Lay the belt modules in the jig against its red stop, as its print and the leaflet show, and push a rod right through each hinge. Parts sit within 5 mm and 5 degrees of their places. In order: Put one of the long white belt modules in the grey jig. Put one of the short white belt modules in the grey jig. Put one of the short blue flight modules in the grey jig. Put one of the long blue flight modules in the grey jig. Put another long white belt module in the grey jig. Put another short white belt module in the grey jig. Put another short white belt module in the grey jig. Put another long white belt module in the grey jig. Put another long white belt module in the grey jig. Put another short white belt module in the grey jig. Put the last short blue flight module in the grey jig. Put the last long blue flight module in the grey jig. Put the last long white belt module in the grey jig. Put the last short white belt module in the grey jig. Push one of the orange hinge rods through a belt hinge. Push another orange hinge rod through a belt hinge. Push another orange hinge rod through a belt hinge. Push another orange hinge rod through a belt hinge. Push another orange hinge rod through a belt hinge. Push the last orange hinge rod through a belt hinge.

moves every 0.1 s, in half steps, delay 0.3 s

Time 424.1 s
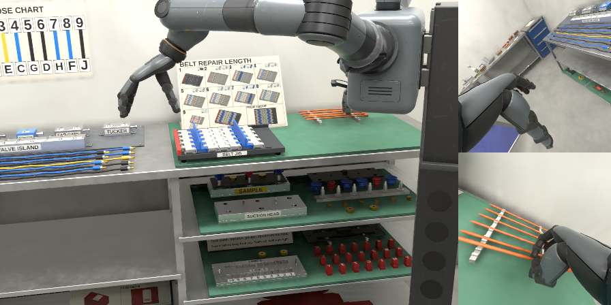C518 R614638786493599513516488598000t517537608i524552610m506544571r487541563e646516730 L453575567500600501600500504096t517513622i529394623m506393625r482393621e543521507

R495440491500502500500e528470465
R484436480498506502500
R464450458494512501500
R442470436492520499500
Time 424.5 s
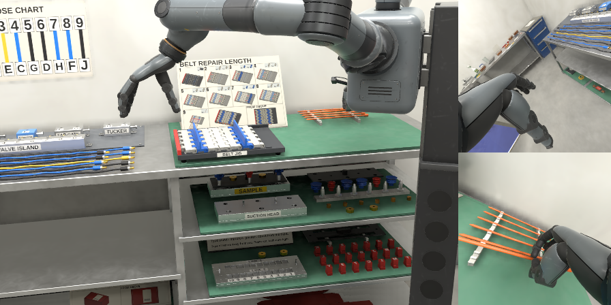C518 R614634787493599513516488598000t517537608i524552610m506544571r487541563e648513728 L453575567500600501600500504096t517513622i529394623m506393625r482393621e543521507

R432490423490524499500
R428500420490524501500
R428502418490524501500
R430502418490526501500
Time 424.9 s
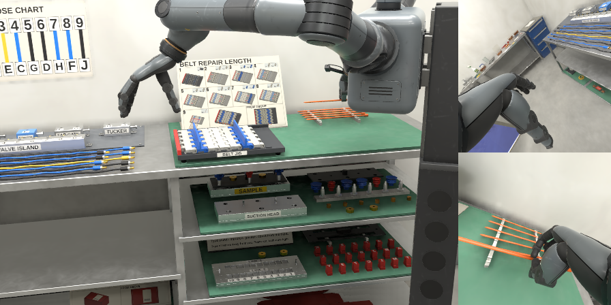C518 R607623778494599511525491596000t517537608i524552610m506544571r487541563e652508722 L453575567500600501600500504096t517513622i529394623m506393625r482393621e543521507

R432504419490526501500
R430502418490524503500
R430502418490524503500
R430502420492524503500
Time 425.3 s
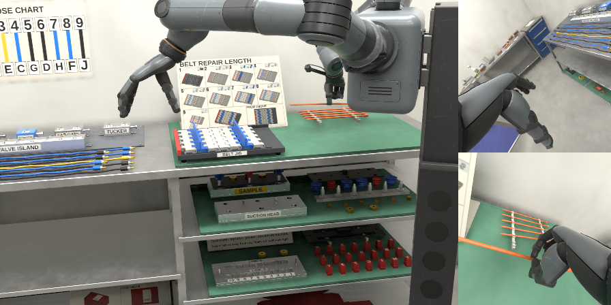C518 R592623760495600505543498590000t517537608i524552610m506544571r487541563e647514729 L453575567500600501600500504096t517513622i529394623m506393625r482393621e543521507

R430502418492524503500
R430502418490524503500e421548530
R430502418490526503500
R430502420491524505500
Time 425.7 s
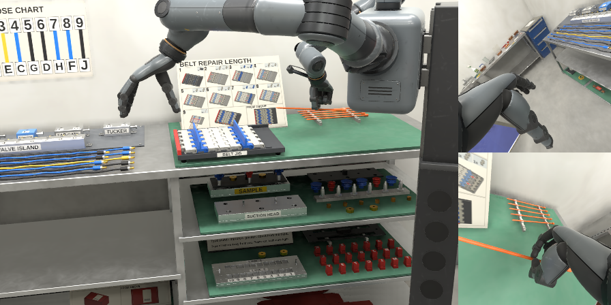C518 R577623742493600499559505581000t517537608i524552610m506544571r487541563e635524738 L453575567500600501600500504096t517513622i529394623m506393625r482393621e543521507

R432502419491524505500
R432502419491524505500
R432502419491524507500
R432500419493524507500
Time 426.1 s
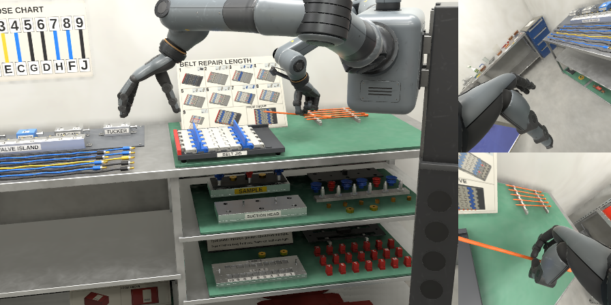C518 R561623724490599494573511568000t517537608i524552610m506544571r487541563e617534744 L453575567500600501600500504096t517513622i529394623m506393625r482393621e543521507

R434500419493524507500
R432502419493524507500
R432502419493524507500
R432500419493524507500
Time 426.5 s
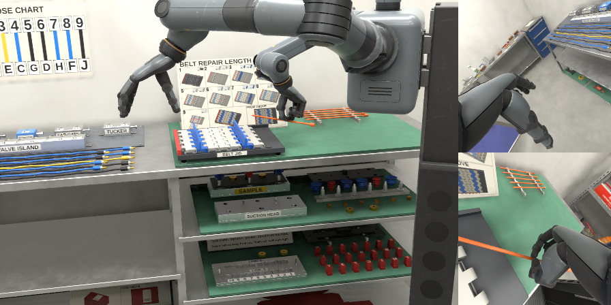C518 R546624706484598492583518552000t517537608i524552610m506544571r487541563e598544743 L453575567500600501600500504096t517513622i529394623m506393625r482393621e543521507

R432500419493524507500
R432500417493524509500
R434500417495524510500
R434502419495524510500
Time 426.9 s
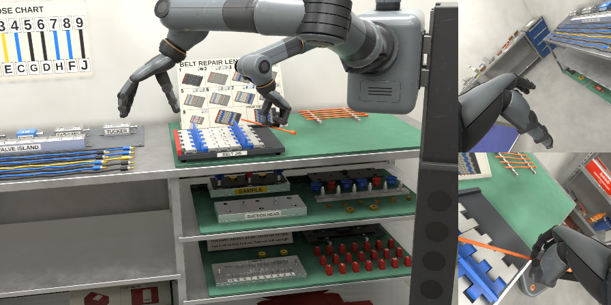C518 R533624690479597491590523538000t517537608i524552610m506544571r487541563e581553736 L453575567500600501600500504096t517513622i529394623m506393625r482393621e543521507

R434502419495524510500
R432500419495524510500
R432500419497522510500
R432500417497522512500
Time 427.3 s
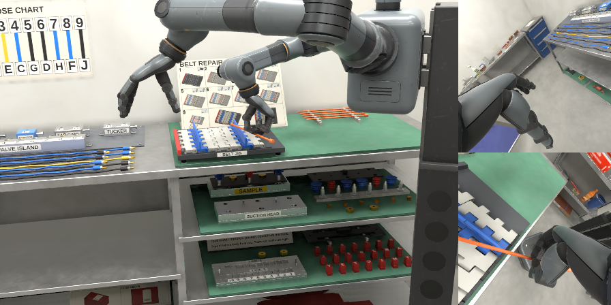C518 R516624670471595492594530517000t517537608i524552610m506544571r487541563e567559725 L453575567500600501600500504096t517513622i529394623m506393625r482393621e543521507

R432502417497524512500
R432504421497524510500t501502500i500497498m500500499r500500499
R429520432497520508500
R429538448499514508500
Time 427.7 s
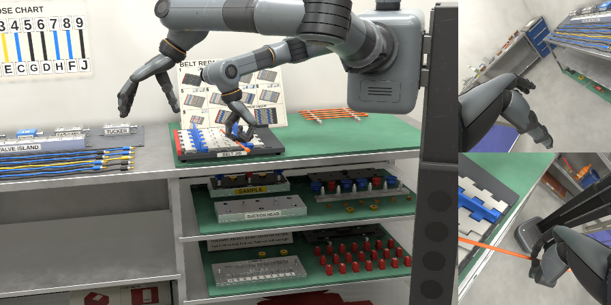C518 R501624652464593496593536500000t517537608i524552610m506544571r487541563e554561710 L453575567500600501600500504096t517513622i529394623m506393625r482393621e543521507

R437554469499508506500
R449556489
R464548500
R476536504
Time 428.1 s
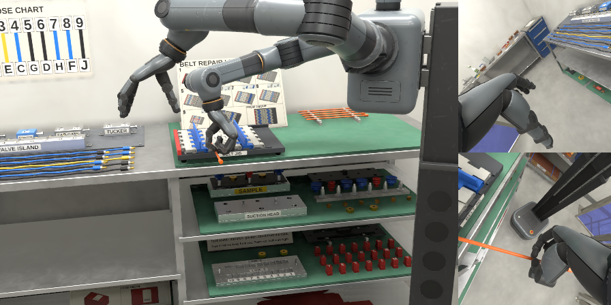C518 R485629637459591501590541485000t517537608i524552610m506544570r487541562e546563692 L453575567500600501600500504096t517513622i529394623m506393625r482393621e543521507

R485520505
hold
R500500502
hold
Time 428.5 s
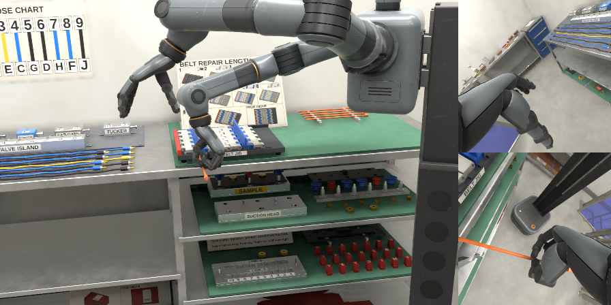C518 R477639635458591501589542484000t517537608i524552610m506544570r487541562e544565679 L453575567500600501600500504096t517513622i529394623m506393625r482393621e543521507

hold
R497500508504500500500
R495500514506500501500
R493500513508500503500
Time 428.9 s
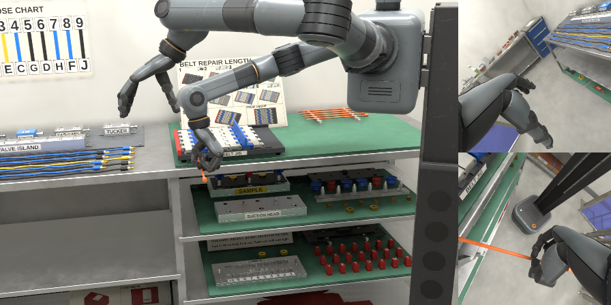C518 R476640635457590501589542484000t517537608i524552610m506544570r487541562e544566678 L453575567500600501600500504096t517513622i529394623m506393625r482393621e543521507

R495500514506500503500
R496500516504500500500
R496500518
R496500516
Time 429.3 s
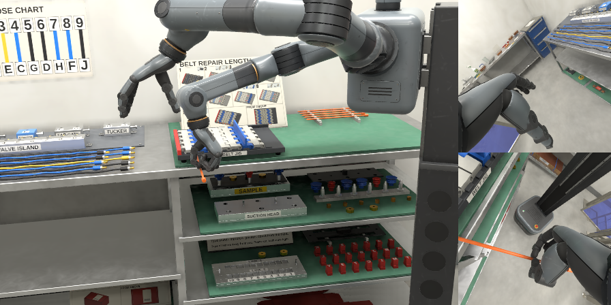C518 R475640637456590504589544485000t517537608i524552610m506544570r487541562e544565678 L453575567500600501600500504096t517513622i529394623m506393625r482393621e543521507

R498500516
R498500520
R498498522
R499498514
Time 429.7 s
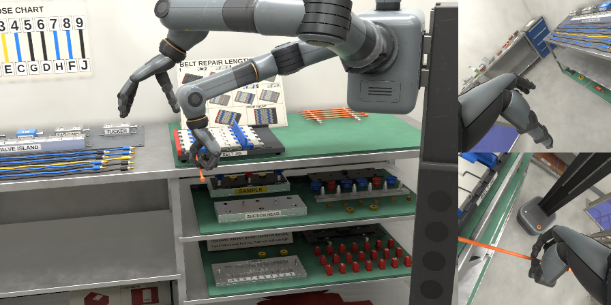C518 R474640641456590506589544486000t517537608i524552610m506544570r487541562e544565678 L453575567500600501600500504096t517513622i529394623m506393625r482393621e543521507

R500500504
hold
hold
R499500512t501503499
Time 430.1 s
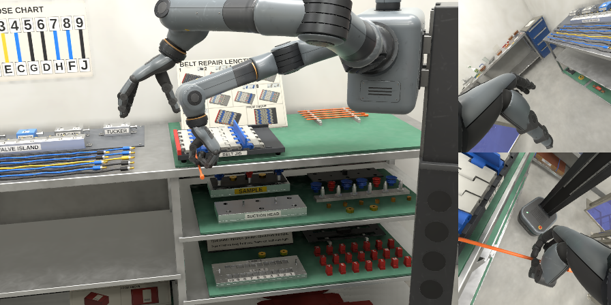C518 R474640644456590506589544486000t517537608i524552610m506544570r487541562e544564681 L453575567500600501600500504096t517513622i529394623m506393625r482393621e543521507

R497500528i500496497m500500499r500500499
R494500544t501503498m500500498r500500498
R493500552
R490500559
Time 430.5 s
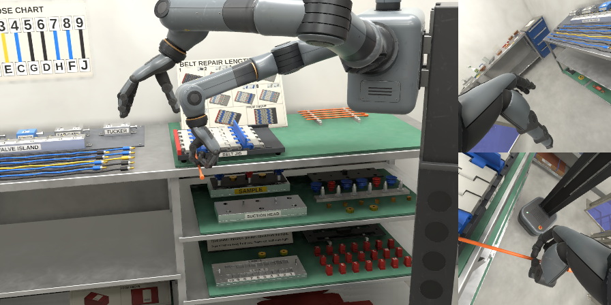C518 R473640645456590506589544486000t517537608i524552610m506544570r487541562e544564681 L453575566500600501600500504096t517513622i529394623m506393625r482393621e543521507

R489500565t501503499m500500499
R489500565
R492500557
R493498548
